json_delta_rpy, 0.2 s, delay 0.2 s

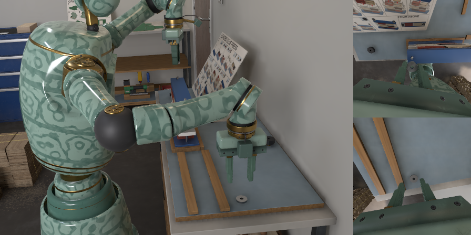R 496 -458 81, 0 1 -100, 100 -2 0, 40. L 405 101 247, 0 1 -100, -27 -96 -1, 27. Base. Camera 279 -1198 572, 8 92 -39, 99 -11 -5

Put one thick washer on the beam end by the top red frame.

{"right": {"position": {"x": 0.0, "y": -0.9, "z": -6.4}}, "left": {"position": {"x": 0.1, "y": -0.3, "z": -0.7}, "grip": 0.21}}
